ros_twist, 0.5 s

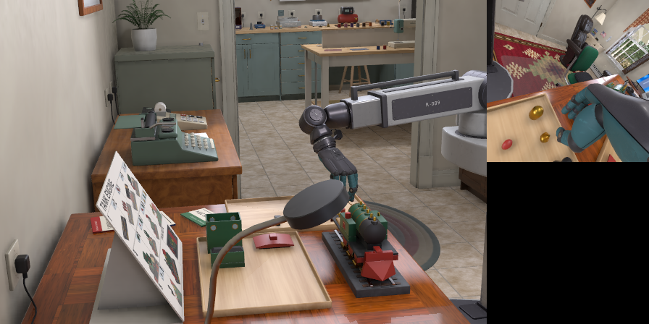R 533 97 85, 1 1 -100, -39 92 1, 25, tips 15 27 122, 24 68 123, 6 67 122, -8 31 78, -18 32 70. Base. Camera 1175 1698 659, -21 -94 -26, -97 23 -3

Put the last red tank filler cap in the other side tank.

twist: {linear: {x: -0.047, y: -0.133, z: -0.073}, angular: {x: 0.01, y: -0.01, z: 0.41}}
gripper: {position: 0.026}
thumb: {thumb_x: 0.000, thumb_y: 0.000, thumb_z: 0.000}
index: {index_x: 0.000, index_y: 0.000, index_z: 0.000}
middle: {middle_x: 0.000, middle_y: 0.000, middle_z: 0.000}
ring: {ring_x: 0.000, ring_y: 0.000, ring_z: 0.000}
little: {little_x: 0.000, little_y: 0.000, little_z: 0.000}
cmd_vel: {linear: {x: 0.000, y: 0.000}, angular: {z: 0.000}}
